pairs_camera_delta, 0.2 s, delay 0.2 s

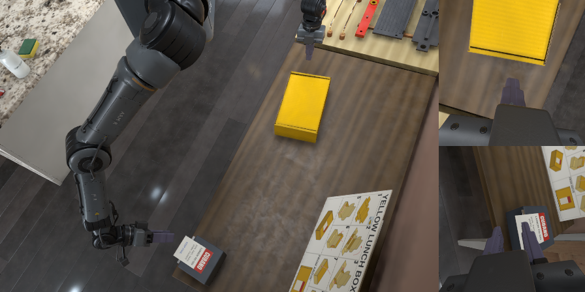R -172 303 1144, 88 14 46, 46 -1 -89, 33. L 352 -354 1339, 13 67 74, -92 -20 34, 0. Base. Camera 2015, -17 -45 -88

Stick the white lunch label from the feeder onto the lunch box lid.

R: position x=+38 y=+27 z=+0 rotation rx=-0.4 ry=-0.7 rz=-1.7 | L: position x=+1 y=+0 z=+0 rotation rx=+0.0 ry=-0.1 rz=-0.1 | base forward=+0 left=+0 turn_left=+0.0
